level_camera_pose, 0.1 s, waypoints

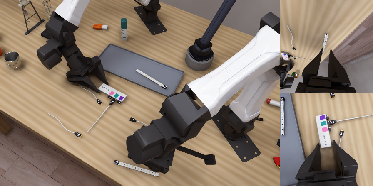R -116 726 547, 45 83 -33, -54 -4 -84, 44. L 59 666 244, -33 94 6, -28 -4 -96, 23. Camera 741, 2 81 58, 100 -2 0
R471682387545583467446496416044 L515667311467594506472496404023

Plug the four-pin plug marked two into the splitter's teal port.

R471676386545583467446496416044 L515673311466594505471495404023
